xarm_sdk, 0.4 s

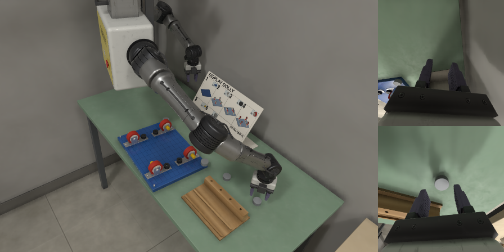R 405 -626 64, 0 1 -100, 75 -67 -1, 53. L 420 210 149, 0 0 -100, 98 -17 0, 36. Base. Camera -208 -1216 1052, 31 71 -63, 93 -36 6
right.set_servo_cartesian([405.2, -625.9, 64.4, -179.6, -0.3, 48.2])
right.set_gripper_position(479)
left.set_servo_cartesian([419.9, 209.9, 148.7, -180.0, 0.0, 80.0])
left.set_gripper_position(326)
base.move(0.0, 0.0, 0.0)

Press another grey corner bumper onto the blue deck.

right.set_servo_cartesian([405.7, -628.0, 53.4, -180.0, 0.0, 47.6])
left.set_servo_cartesian([419.7, 210.2, 148.7, -180.0, 0.0, 80.0])
